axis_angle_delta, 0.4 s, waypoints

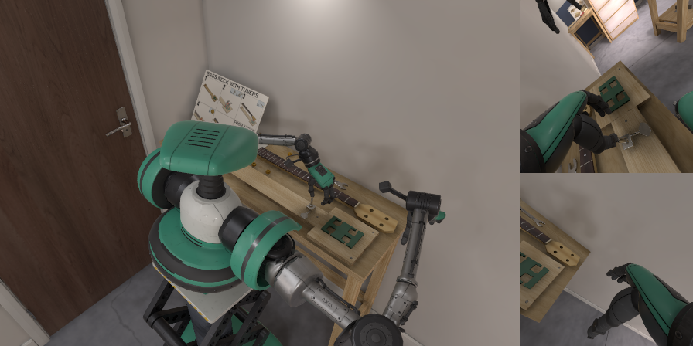R 421 -423 1106, 1 0 -100, 100 0 1, 96, tips 15 -12 123, 21 106 124, 4 106 125, -13 107 122, -28 104 102. L 469 -74 959, 0 0 -100, 0 100 0, 40, tips 15 -20 124, 24 -72 125, 6 -77 125, -10 -40 66, -21 -39 60. Base. Camera -363 -555 1890, 55 52 -65, 68 -73 0

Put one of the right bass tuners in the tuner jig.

right position: 0.0 0.0 0.0; thumb: 0.0 0.0 0.0; index: 0.0 0.0 0.0; middle: 0.0 0.0 0.0; ring: 0.0 0.0 0.0; little: 0.0 0.0 0.0
left position: -0.1 1.9 -0.1; rotation: 0.01 0.33 -0.94 2.1; gripper: 3.3; thumb: 0.1 -0.2 0.0; index: 0.0 0.0 0.1; middle: 0.0 -0.1 0.0; ring: 0.0 0.0 0.0; little: 0.0 0.0 -0.1
base: 0.0 0.0 0.0
